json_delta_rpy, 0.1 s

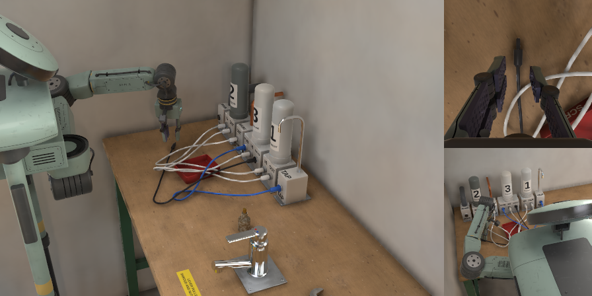R 603 269 65, 9 15 -98, 85 -52 0, 30. Base. Camera 194 -1270 949, 31 80 -51, 93 -36 1

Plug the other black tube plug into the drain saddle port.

{"arm": {"position": {"x": -0.1, "y": 0.1, "z": -1.6}}}
